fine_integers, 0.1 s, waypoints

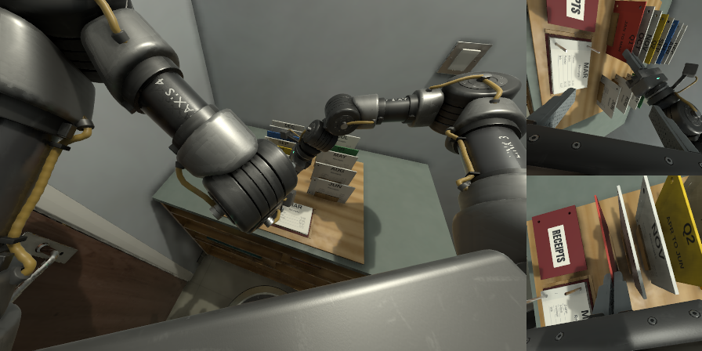R 535 -168 105, 22 38 -90, 86 -50 0, 2. L 377 -118 228, 53 -47 -70, 61 -36 71, 110. Base. Camera 125 -14 611, 62 -11 -78, -18 -98 0
53455,-16759,10545,-24801,-14221,-5691,221,37719,-11842,22823,20900,11214,3444,11000,0,0,0

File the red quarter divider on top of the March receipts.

53472,-16779,11226,-24729,-14250,-5646,0,37733,-11859,22828,20907,11242,3432,11000,1,0,9
